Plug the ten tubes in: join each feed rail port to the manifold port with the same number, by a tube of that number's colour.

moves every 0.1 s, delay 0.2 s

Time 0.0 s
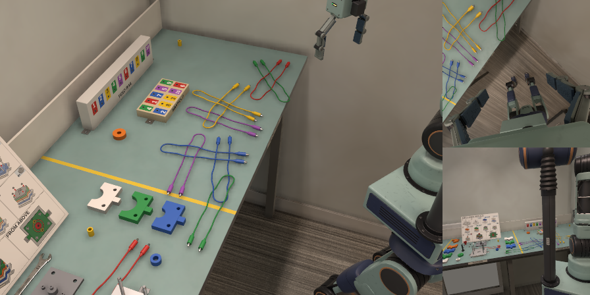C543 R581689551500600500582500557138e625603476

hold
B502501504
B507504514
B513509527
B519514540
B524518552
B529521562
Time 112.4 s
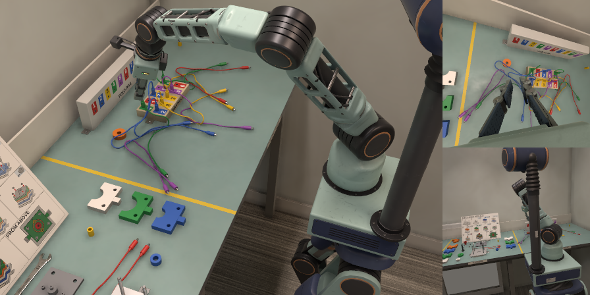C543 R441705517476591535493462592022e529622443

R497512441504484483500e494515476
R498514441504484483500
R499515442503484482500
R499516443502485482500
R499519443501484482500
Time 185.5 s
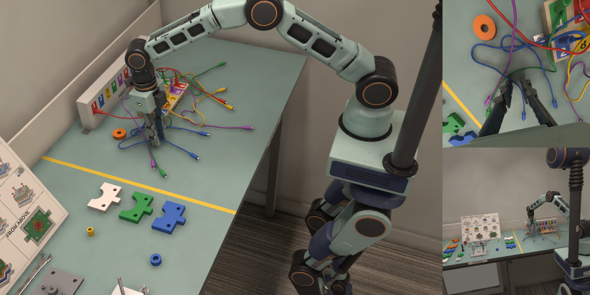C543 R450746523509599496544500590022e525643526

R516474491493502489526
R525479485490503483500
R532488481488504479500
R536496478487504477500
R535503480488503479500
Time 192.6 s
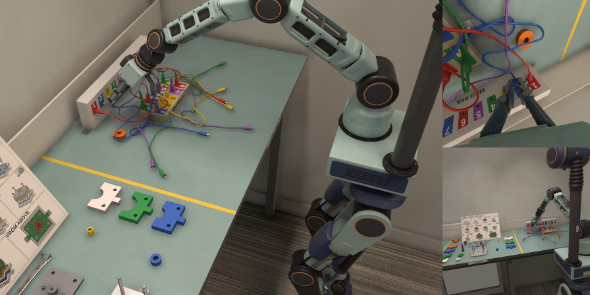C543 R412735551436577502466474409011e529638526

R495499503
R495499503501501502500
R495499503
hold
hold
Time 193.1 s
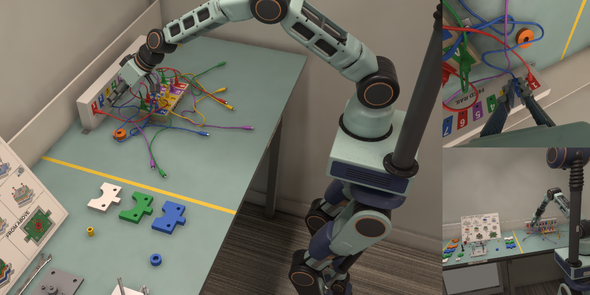C543 R411735552435576502467474409011e529638526

R490497505501501502500
R485496508501501503500
R483496508502501504500
R482495509
R482496509
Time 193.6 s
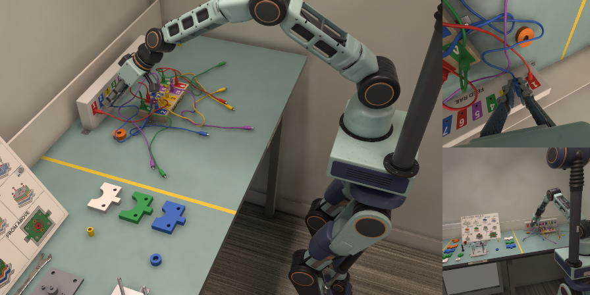C543 R410735552436577502467474409011e528640526

R482496509
R484498508
hold
R485499507
hold
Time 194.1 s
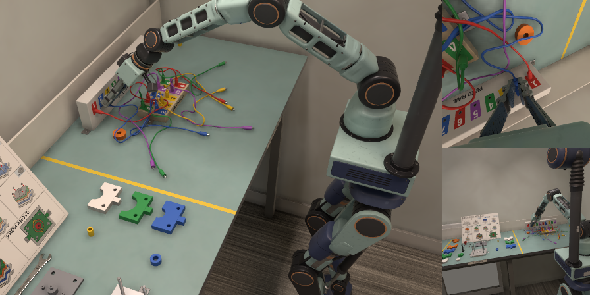C543 R409735552436577502467474409011e527641526

hold
R486498507
R490499505501501503500
R495499503501501502500
R498500501500500501500
R501501499500500500500
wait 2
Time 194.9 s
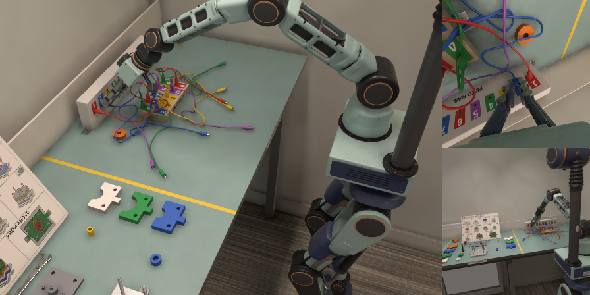C543 R409735552436576502467474409011e528640526

R501501499500500500511
hold
hold
hold
R501499501
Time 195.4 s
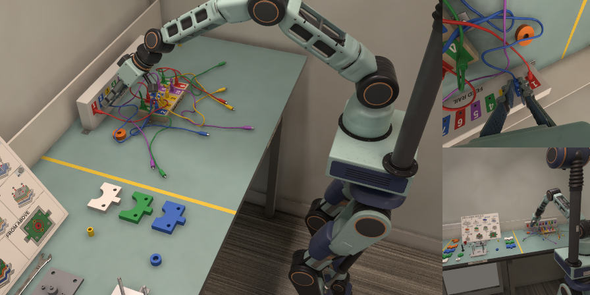C543 R410735552436576502467474409022e528640526

R504495500
R508489499500499499500
R515479498501497498500
R520472496503493497500
R520467491506483493500
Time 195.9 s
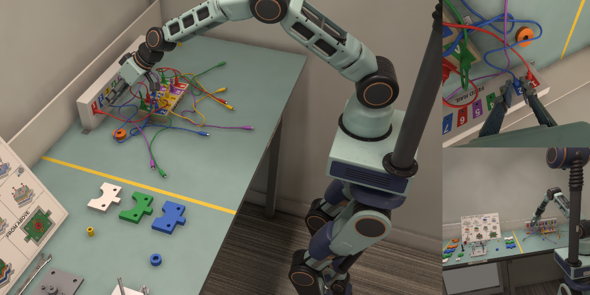C543 R412732552436577502468475409022e531635525

R517467487508474490500
R510470482508470489500
R506473477508468490500
R507481472507466491500
R509489469505465492500
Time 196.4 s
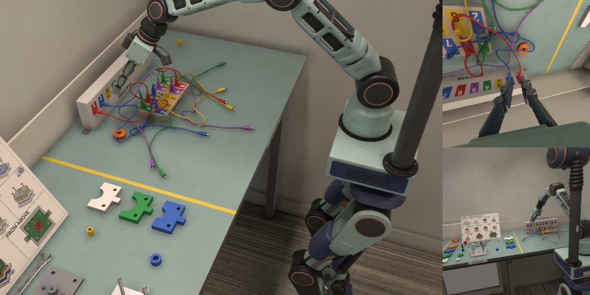C543 R421714545450586488505489401022e536630525

R513499469503465494500
R515506469501465496500
R517512471499465497500
R518515473497465498500
R519518475495465500500
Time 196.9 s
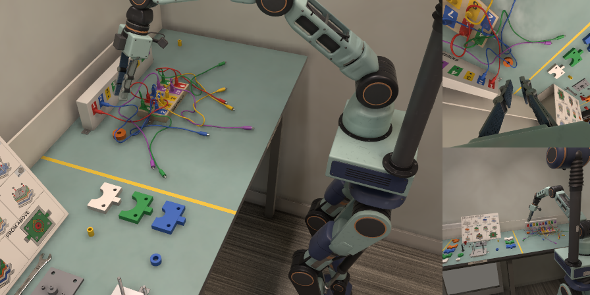C543 R428712528473592470565494424022e531637529

R519519475494465501526
R518520475493465503500
R517521476491466504500
R517524477489468505500
R517527478488470505500
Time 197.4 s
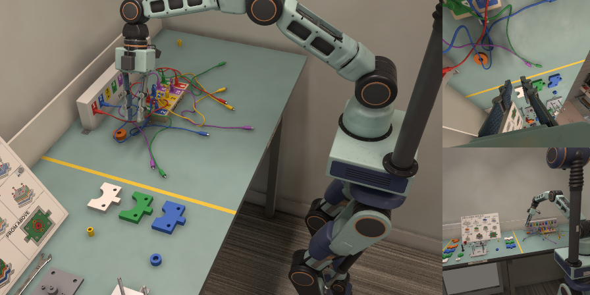C543 R438722514498587451598492481037e524647534

R515530481491478504500
R510530485494487503500
R507525491497494502500
R503517497
R501508499500500500500
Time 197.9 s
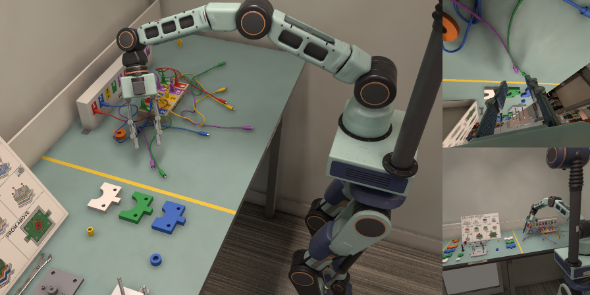C543 R446737504514579440597500523048e520658536

hold
hold
hold
R499501504500500500474
R498503508
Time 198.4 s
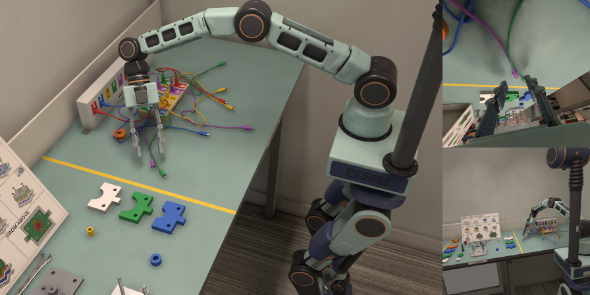C543 R447741504514579440597500523048e520658536

R498506512
R498510514
R498512510
R499512503
R500509499
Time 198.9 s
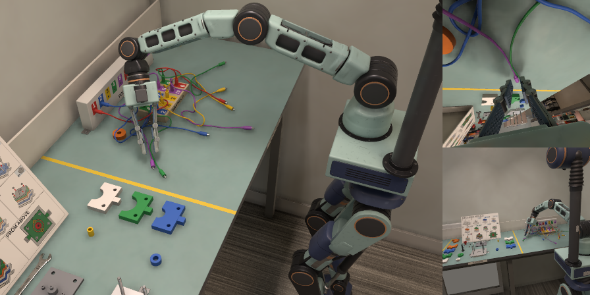C543 R446744509514579440597500523022e518663538

R500506499
R500503498
R501501496
R502500493
R502500490
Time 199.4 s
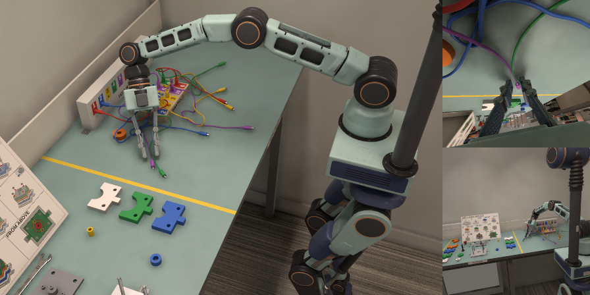C543 R446747509514579440597500523022e518664538

R502501489
R502501489
R502502492
R501502495
R501502497
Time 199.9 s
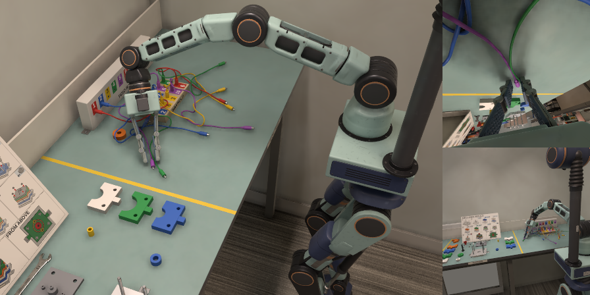C543 R447748504514579440597500523022e518661536

hold
hold
hold
R501501498500500500490
R501501497500500500490
